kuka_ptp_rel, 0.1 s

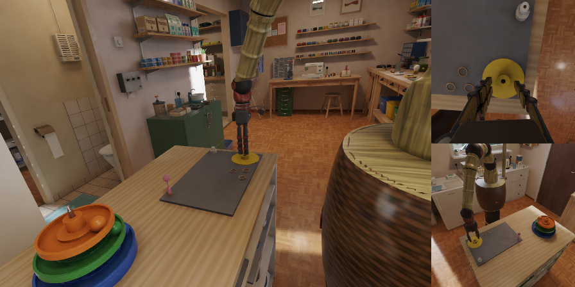R joints 34 43 30 71 1 35 -50, 571 -367 70, 0 2 -100, 26 -97 -2, 55. Torso joints 412. Base. Camera 175 428 458, 53 -76 -37, -84 -54 -10

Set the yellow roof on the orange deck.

PTP_REL {A1 0.05, A2 0.08, A3 -0.01, A4 -0.07, A5 0.01, A6 0.01, A7 -0.06}
